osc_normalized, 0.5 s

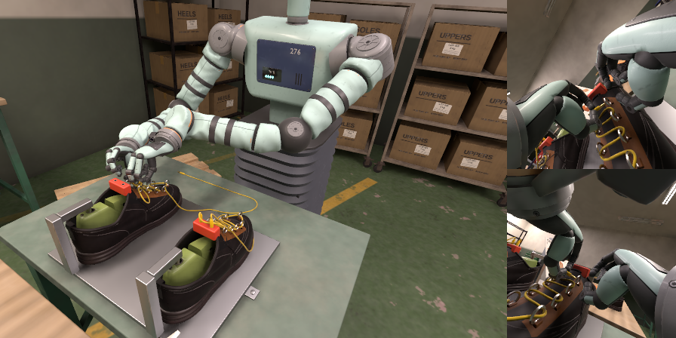R 589 -161 123, 55 68 -48, 64 4 77, 6, tips 14 26 91, 15 52 92, 5 36 62. L 587 -113 122, 54 11 -83, -82 -13 -56, 0, tips 15 -31 90, 16 -44 91, 5 -38 53. Base. Camera 927 361 491, -76 -41 -50, -50 86 6

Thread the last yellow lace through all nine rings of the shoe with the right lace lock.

[0.015, 0.035, -0.017, 0.010, -0.019, -0.013, 0.86, 0.000, 0.000, 0.000, 0.000, 0.000, 0.000, 0.000, 0.000, 0.000, 0.018, -0.034, -0.008, 0.003, -0.054, -0.027, 1.00, 0.000, 0.000, 0.000, 0.000, 0.000, 0.000, 0.000, 0.000, 0.000, 0.000, 0.000, 0.000]
